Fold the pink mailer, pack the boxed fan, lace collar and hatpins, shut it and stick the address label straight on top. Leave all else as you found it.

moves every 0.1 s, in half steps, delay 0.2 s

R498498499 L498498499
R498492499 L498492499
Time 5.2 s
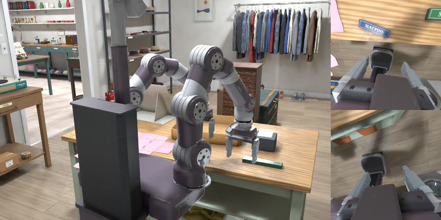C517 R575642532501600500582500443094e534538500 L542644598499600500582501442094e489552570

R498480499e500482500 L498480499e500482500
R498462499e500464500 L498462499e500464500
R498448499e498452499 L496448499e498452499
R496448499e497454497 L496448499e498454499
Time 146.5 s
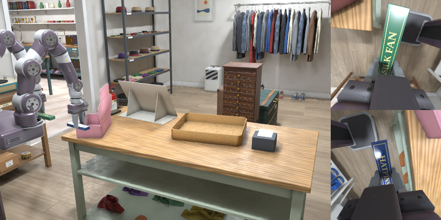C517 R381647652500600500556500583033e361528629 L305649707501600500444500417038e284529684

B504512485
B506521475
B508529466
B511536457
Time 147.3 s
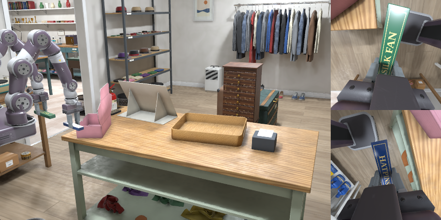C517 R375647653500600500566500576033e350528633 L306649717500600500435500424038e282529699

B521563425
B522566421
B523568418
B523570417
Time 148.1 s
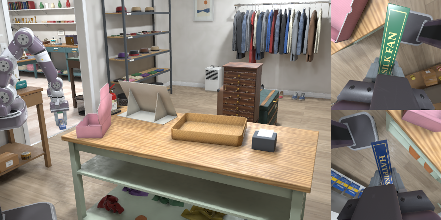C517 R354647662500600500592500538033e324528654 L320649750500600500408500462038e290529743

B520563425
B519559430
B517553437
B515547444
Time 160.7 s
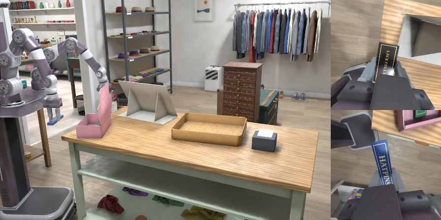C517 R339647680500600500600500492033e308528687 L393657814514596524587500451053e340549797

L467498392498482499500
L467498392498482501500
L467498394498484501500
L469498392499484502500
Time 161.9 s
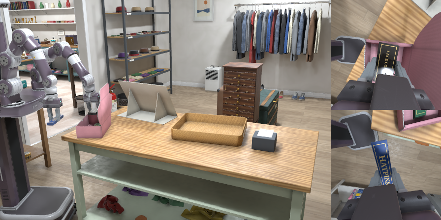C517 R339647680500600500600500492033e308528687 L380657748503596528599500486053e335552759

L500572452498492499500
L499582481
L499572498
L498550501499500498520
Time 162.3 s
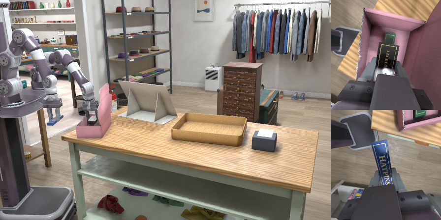C517 R339647680500600500600500492033e308528687 L381669734501596528600501494053e338564749

L498524501
hold
L499500502
hold
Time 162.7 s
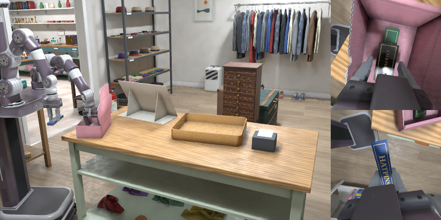C517 R339647680500600500600500492033e308528687 L380678734502596528600500494073e341572747

hold
hold
L498464501
L498428501
L498406501
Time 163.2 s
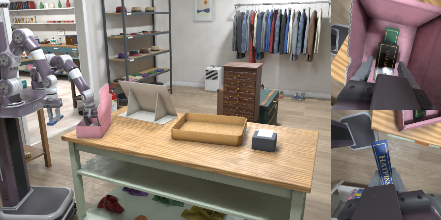C517 R339647680500600500600500492033e308528687 L380677734502596528600500494073e341572747

R502498507 L497410505498504501463
R526504536 L498440522484520504500
R552510568 L497470541471540509500
R563514588 L496488553464552509500
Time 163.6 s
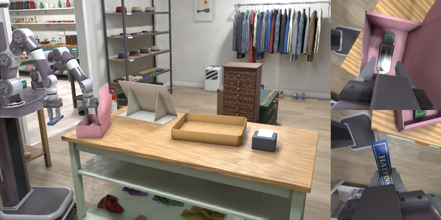C517 R340647681500600500600500492033e308528687 L380660734503597525600499491042e337560750

R567514591501498498500 L496488553467554506500
R567512589 L494488554478556496500
R566512586 L494488554490558483500
R566514586 L493488556497560474500
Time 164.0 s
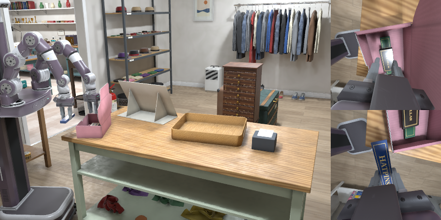C517 R354650698499600499600501493033e318533695 L380657745503600501590498456036e335550763

R566514586502498499500e526522526 L493488556501560471500e476466535
R567514589e541542548 L495488557508560471500
R567516589e543546549 L496488555512558470500
R564524584e545552547 L496488555517556469500
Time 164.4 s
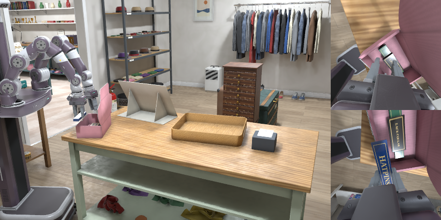C517 R368653715500600500600500494033e326540705 L379655756520598493561482423036e330543772

R559536574 L494490554519554470500
R537554547 L495488550520550470500
R515570523 L495488550524546471500
R500566506 L494490544525538476500
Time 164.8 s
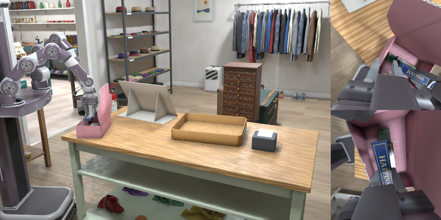C517 R381659731499600499600501494033e335551715 L379653767538592491521482404036e324539779

R498554499501500498500 L497492526516522486500
R499532498 L498498508507508496500
R501512498 L500500500
hold
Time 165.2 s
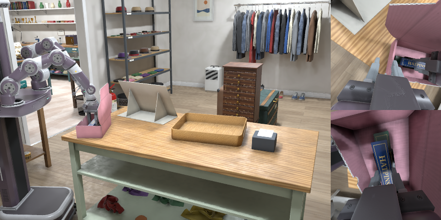C517 R381672733500600500600500494033e341561718 L378652774549587493497493400036e308547785

hold
hold
hold
hold
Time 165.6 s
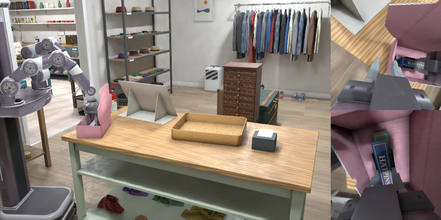C517 R382673733500600500600500494033e341562718 L378652774549587493497494400036e308547785

hold
L497498497
hold
hold
R498498499500500500520 L533476523492494485500
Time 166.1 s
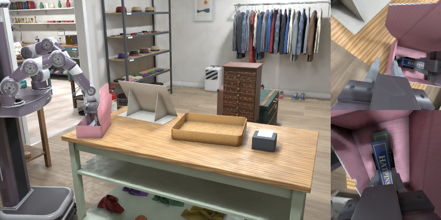C517 R382673733500600500600500494033e341562718 L378652774549587493497494400036e308547785

L566456547484488473500
Re498500499 L580444563486492467500e536478528
R500494500e498502499 L575440566495502465500e537478533
R498470499 L569436558505520466500
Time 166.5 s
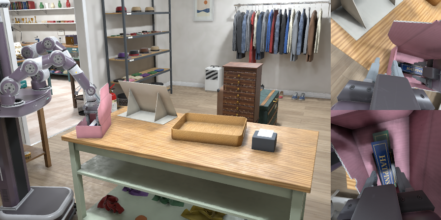C517 R382673733500600500600500494053e341562718 L385648778557582491500488401036e310545787

R496444499 L561436541515538467500
R498430499 L546444523518552472500
R496432493500500500483 L529454506516558478500
R484448467 L515466492513560483500
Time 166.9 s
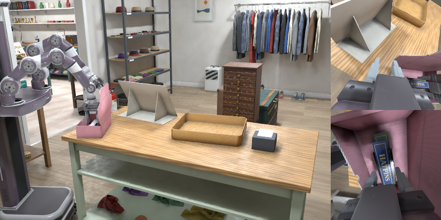C517 R382667733500600500600500494053e339558718 L400636789572567482484491402036e317541794

R470466436501500498500 L503474482511562489500
R461474421503500488500 L496470476510564492500
R460476419504500476500 L492462475507566498500
R459476421503500472500 L490456475504566501500
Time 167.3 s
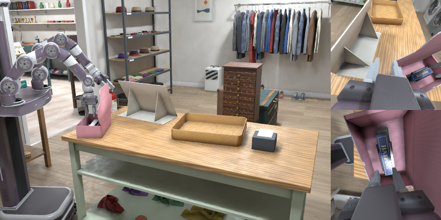C517 R379656727501600500600499494036e333548713 L404629789567561457444504417036e322540801

R459476421502500469500 L488450476501568504500
R461476421500500469500 L487448478500566508500
R461476421498500468500 L487448478502566509500
R462478426494502469500 L490452468500562508500
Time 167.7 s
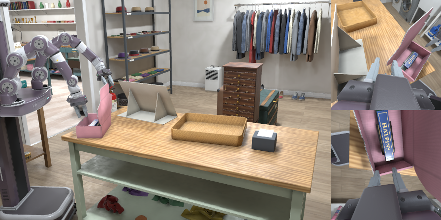C517 R371652711520598504598480494036e322537702 L403620784540563433412507453036e328540805

R464480426493502471500e449486468 L491454458498558506500
R480480437499502479500e461490469 L493466457497542503500
R496480460508500494500 L497482456496522501500
R509478473514500502500 L503492459
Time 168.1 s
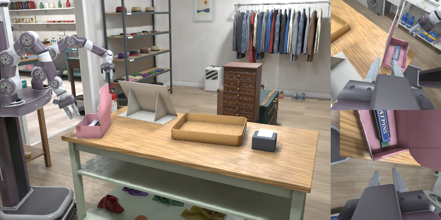C517 R363647696542591501591459494036e311532695 L401610779504565424400501495036e337545806

R512482480517500505500 L504498462496502501500
R513482483519498505500 L502498463496502501500
R513482483519498505500 L502498463
R513480481521498506500 L501496459496502499500
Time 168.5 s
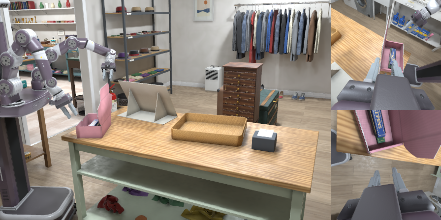C517 R364643689544590509590457490036e312528688 L401608771496563422400500505036e340548802

R519472476529498508500 L502498447496500501500
R525466469536496512500 L503500435494500500500
R532464467540496515500 L505502435494500500500
R553466479538492519500 L503500459
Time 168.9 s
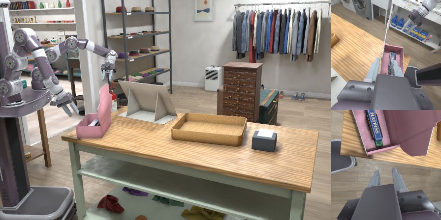C517 R368639685540589524592463485036e313528682 L402608762495561421400500507036e341548799

R576468496538486521500
R589474509534484521500
R593480517532482521500
R594482519530482520500 L498498501
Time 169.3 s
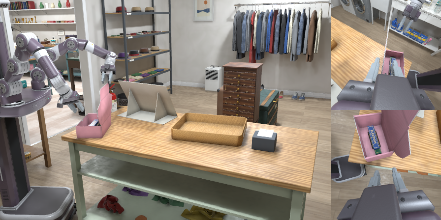C517 R378632680526583549596480483036e320535672 L403609753494559420400500507036e342548795

R587484517526484517500
R550490514516490510500
R516496509
hold
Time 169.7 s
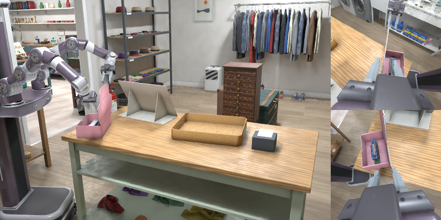C517 R398628683505574567600499493036e338555668 L403609753495559419400500506036e342548795

R498496506
hold
hold
R501500502 L500500500
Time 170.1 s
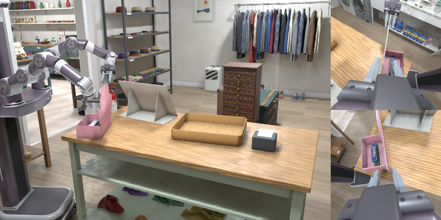C517 R400628684504572569600500494036e340558667 L402609753495559419400500507036e342548795

R501498504 L499500502
hold
hold
hold
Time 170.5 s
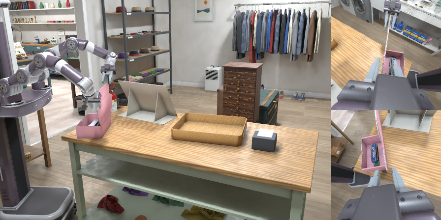C517 R400628684504572569600500494036e340558668 L403609753494559419400500507036e342548795

R497516518 L493510486501500498500
R497532534501502498500 L492524469
R497540543 L491532462499500498500
R497536541501502498500 L493530465
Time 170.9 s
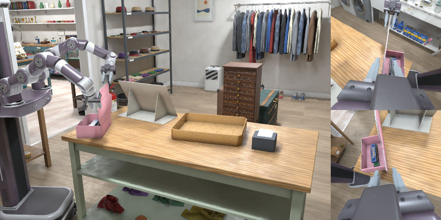C517 R400629686504572569600500494036e340559668 L403610752495559419400500507036e342548794

R497524528 L494518478501500498500
hold
hold
R498496499499500498464 L498498501500500500464
